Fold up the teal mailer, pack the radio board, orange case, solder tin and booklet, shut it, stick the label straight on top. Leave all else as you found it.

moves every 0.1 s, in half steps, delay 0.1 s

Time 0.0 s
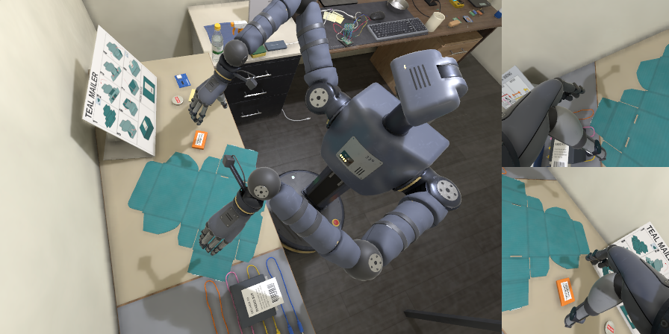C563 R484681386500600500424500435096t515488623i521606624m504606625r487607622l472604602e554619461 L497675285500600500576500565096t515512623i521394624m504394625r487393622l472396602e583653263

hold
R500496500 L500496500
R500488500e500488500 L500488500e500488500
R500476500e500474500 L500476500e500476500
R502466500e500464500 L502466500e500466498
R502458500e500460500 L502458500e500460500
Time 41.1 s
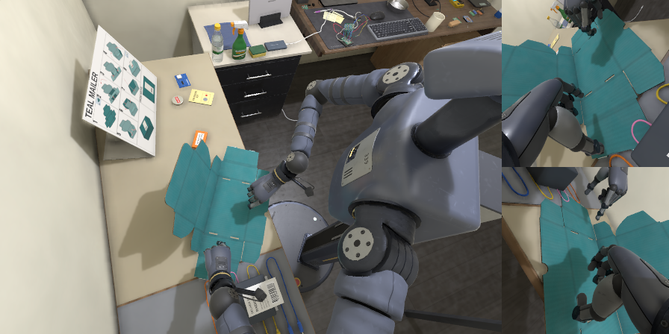C563 R529722322476597506429487431027t516518607i516576607m506544574r490540566l478539560e582674413 L496716270478597506496505400061t514505624i515401625m506456575r490460566l479461560e532620187

R515502504493516495500 L502510579496500501500
R519504507491520493500 L503512598495498503500t501503500i501498500
R523506508491524493500 L503510608495498505500t501503499i501497499
R523504508489524492500e531514495 L503510606t500503499
R523506508489524492500e529510496 L504516592497498504500t500503499i500496499e472580564
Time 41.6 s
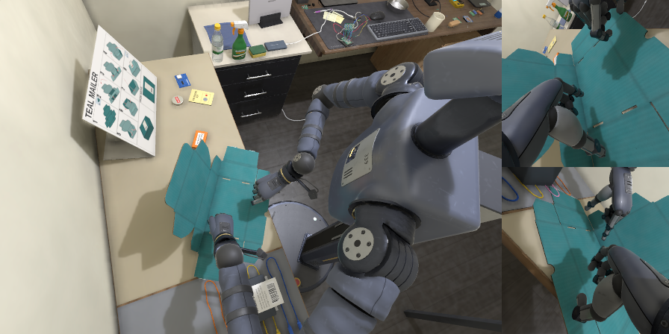C563 R536723324484599501415487449027t516518607i516576607m506544574r490540566l478539560e592679412 L497720298476597502497501400067t515509624i515399625m506456575r490460566l479461560e523646200

R521510505491522493500 L500522575497498504500
R519516505491520493500 L501536547498500502500
R517524505493518495500 L503550519t500501500
R512518502496510497500 L506550503i500499500
L509542497
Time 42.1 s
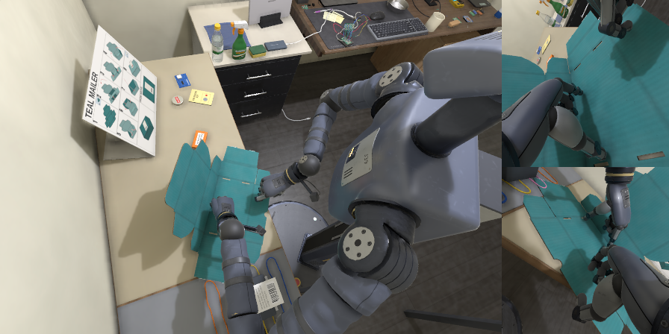C563 R540727325490599496407489465027t516518607i516576607m506544574r490540566l478539560e599681411 L497729309475597500497499400072t515512623i515395624m506456575r490460566l479461560e520657210

L505530495
Lt503498501
Lt505497501i504499500
Lt506497502i505498500
R496500501 Lt507496502i506498500
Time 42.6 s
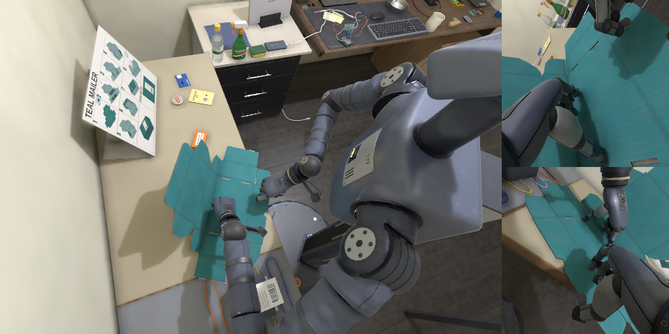C563 R541727325490599496407489465027t516518607i516576607m506544574r490540566l478539560e599681410 L498730310473596501497501400074t511515622i512396624m506456575r490460566l479461560e522659210

R494500509497502504500 L499520492i507497500
R493498521496502510500 L499514494t508495502
R496498528496502514500 L496512510498502498500t508495502i507498500
R498498528496502514500 L494514527498504498500
R498498528496504515500 L492514539498504498500t506494502i505499500
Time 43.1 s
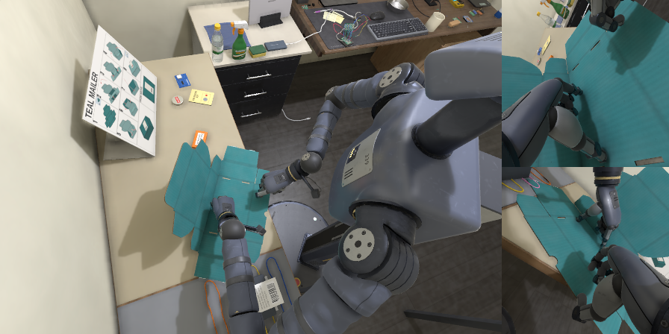C563 R540726330481598494408480467027t516518607i516576607m506544574r490540566l478539560e605679415 L497729312473596502496501400074t517515622i516395624m506456575r490460566l479461560e520660213

R495498532494504515500 L489514543496504497500
R493500531494502515500 L487516543496504499500t503492503
R495500530496502515500 L487516543498504500500t501492503i502498500
R495500530496504515500 L487516541498504500500t499491503i501498499
R493500529494504513500e526486514 L486516538496504499500t499490503
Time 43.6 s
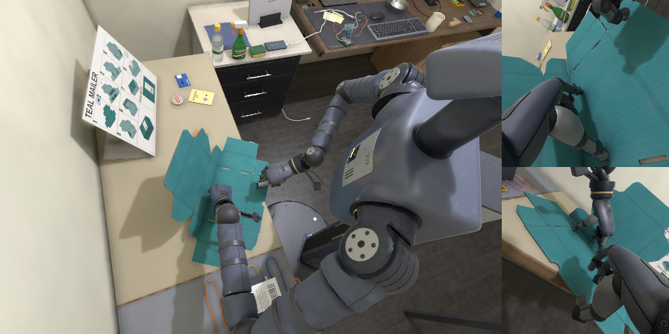C563 R539726337467594490411466471027t516518607i516576607m506544574r490540566l478539560e613676419 L494729323474596502493501400074t519515622i518395624m506456575r490460566l479461560e517664221

R494500527494502513500e524486512 L490516525t499490503
R494500525496502514500e525490508 L495516507498502500500t499491503i501499500
R497500516e516494503 L498522500i500500501
L498528498t499491503i500501501
L498530498
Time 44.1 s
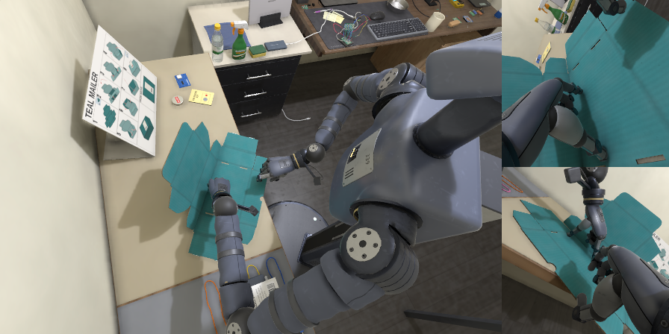C563 R538725342458590487414456474027t516518607i516576607m506544574r490540566l478539560e620673422 L493730327473596503491500400074t516514623i516393623m506456575r490460566l479461560e515665226

Lt500490503
Lt500489503
Li502501501
Lt501488504
Lt501487504
R493502503
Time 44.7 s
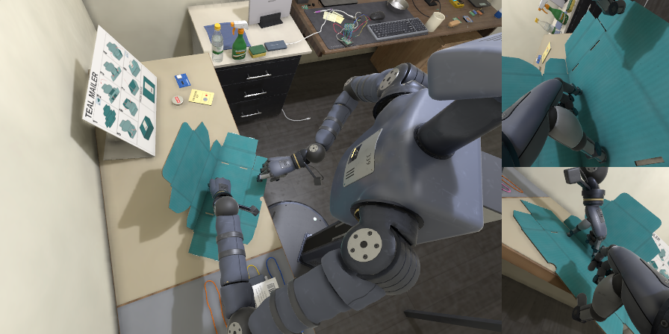C563 R538725342458590487414456474027t516518607i516576607m506544574r490540566l478539560e620673422 L494730327473596503491500400074t514515622i515394624m506456575r490460566l479461560e515666226

Lt501486504
Li503501501
Lt502485504
hold
Li503502501
R495504503 Lt502484504
L495530495
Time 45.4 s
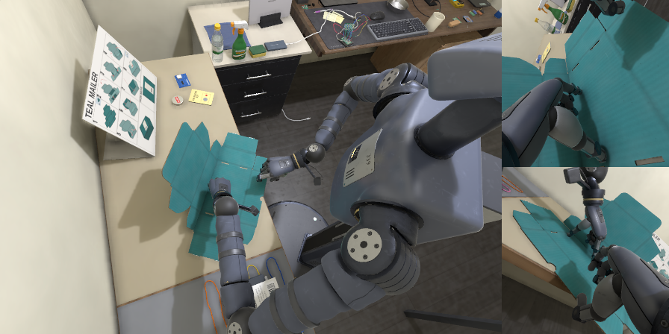C563 R538725342458590487414456474027t516518607i516576607m506544574r490540566l478539560e620673422 L493730327473596502492500400074t515514622i515393623m506456575r490460566l479461560e515666226

Re501492496 Li503503501e503496505
Re501486492 Lt502483504e505490507
R494504501e504484490 Li503504502e507488509
Re504482488 Li503505502e508488511
Re504478488 L494532497t502483504e510484512
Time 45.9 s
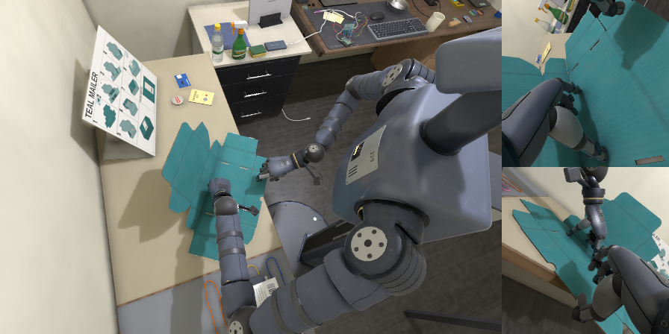C563 R538725342458590487414456474027t516518607i516576607m506544574r490540566l478539560e621669420 L493730327473596502492500400074t515513623i515393623m506456575r490460566l479461560e515662227

Re502474486 Lt502483504i503506502e510480514
Re502474486 Lt502482505e510480516
Re503474484 Li502506502e510480516
Re503474484 L497532495t501481505i502506502e509478518
Re503472482 Lt501481505i502507502e509478520
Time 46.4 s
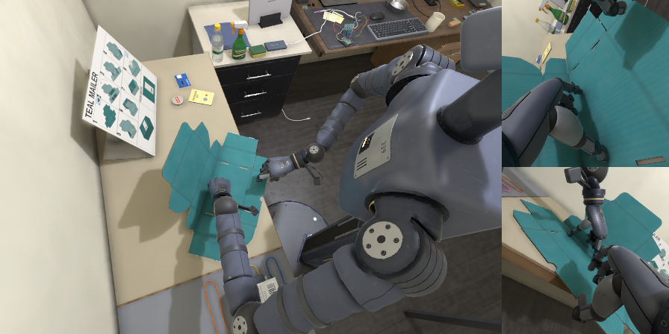C563 R538725342458590488414456474027t516518607i516576607m506544574r490540566l478539560e621662416 L493730327473596503491501400074t515513622i515393623m506456575r490460566l479461560e517655230

Re503472482 Li502508503e509478522
Re501472482 Lt502481505i502510503e506476523
Re501474484 Li502511504e506478523
R495502503e498476486 Lt502480505i502512504e507480521
Re498480488 L495530495496500497500i502513504e505484521
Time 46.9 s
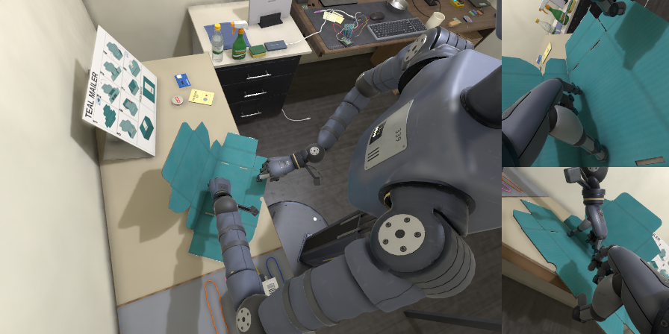C563 R538725342458590487414456474027t516518607i516576607m506544574r490540566l478539560e622656412 L493730327473596503491501400073t515513622i515394623m506456575r490460566l479461560e519648233

R496500501e500484490 Le503486519
Re499488492 Le501490516
Lt502480504
Re498496498 Le502500511
Li503513503
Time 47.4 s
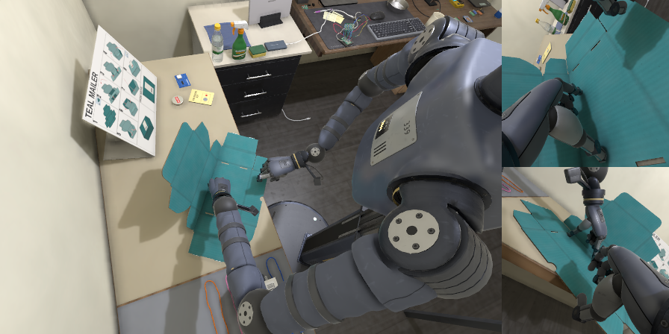C563 R538725342458590487414456474027t516518607i516576607m506544574r490540566l478539560e621652409 L493730328474596503491501400074t515514622i515395624m506456575r490460566l479461560e519644236

L495530493
Lt503478505
hold
Li503514504
Lt503477505i502514504
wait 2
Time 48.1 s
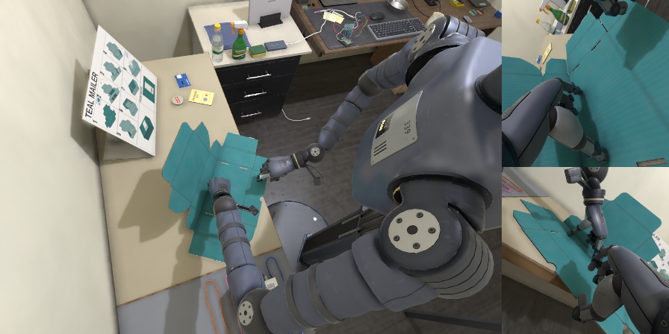C563 R538725342458590487414456474027t516518607i516576607m506544574r490540566l478539560e621651409 L493730328474596503491501400073t515514622i515395624m506456575r490460566l479461560e519644236

hold
Lt503477505
R496514501 L495532493
R496534501 L495536493
R494544501
R491544503 Lt503476505
R485534506 Lt504476505
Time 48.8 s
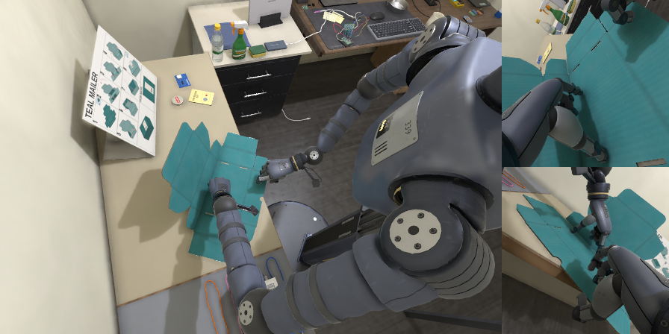C563 R538732342458590487414456474027t516518607i516576607m506544574r490540566l478539560e620654405 L493730328474596503491501400073t514514622i515395624m506456575r490460566l479461560e519644236

R474516508
R466504509
R466502511
R472494508501500496500 Lt504477505
R482476501502500490500
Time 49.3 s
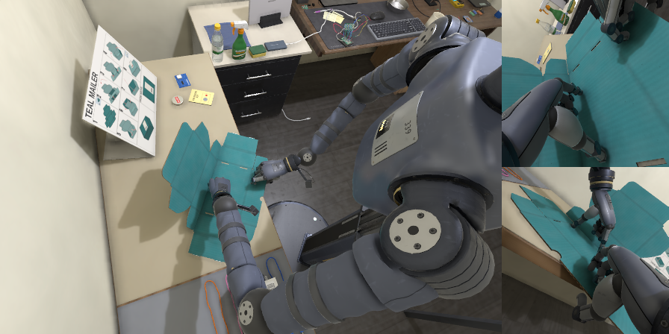C563 R533735343458590487414456474027t516518607i516576607m506544574r490540566l478539560e616655404 L493730328474596503491501400073t514514622i515395624m506456575r490460566l479461560e519644236

R486464498503500484500
R483460495505500481500
R474460500505508479500t500501499 Lt504478505
R467460507503522482500
R459462516502530490500t500502498e471496502
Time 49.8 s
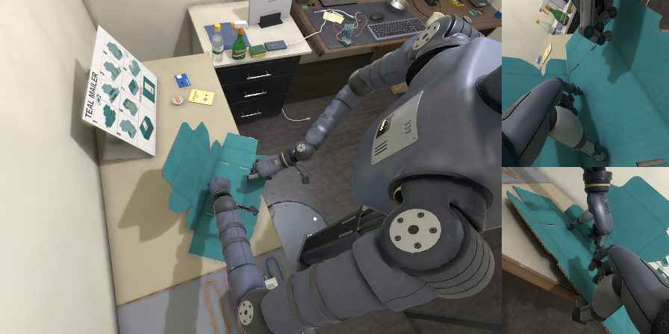C563 R529726343470595492408469475029t516516608i516576607m506544574r490540566l478539560e611652410 L493730328474596503491501400073t514514622i515395624m506456575r490460566l479461560e519644236

R452466523500530498500e479502495
R445474530499530504500t500503497e486508486 Lt504478505
R440484533499532504500e487512480
R440496531500526502500e477512478 L498536489
R439510525500516498500 Li505513504
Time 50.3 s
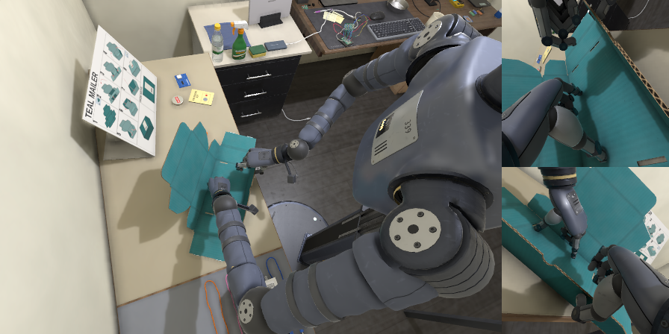C563 R517719350471596500404471503027t517517607i516576607m506544574r490540566l478539560e605654406 L493730328473596503492500400073t516514622i513395624m506456575r490460566l479461560e519644237

R442520521501508494500 Lt503479505
R450526518501502494500t498501498
R463524514501502496500t497501499
R478514511t497500499 Lt502480505i506514504
hold
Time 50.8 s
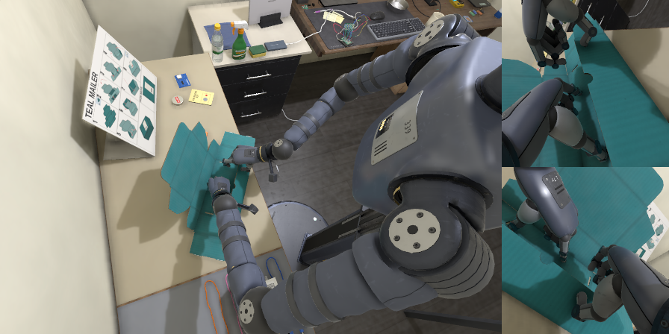C563 R508722353474597501404474508026t516519606i516576607m506544574r490540566l478539560e598654403 L493730328473596502492500400073t516513623i514395624m506456575r490460566l479461560e519644237

Rt498499499
hold
Li506514504
Rt499499499 Li507514504
Rt499499500
hold
Rt499499500
Rt499499500
Lt501481504i507514504
hold
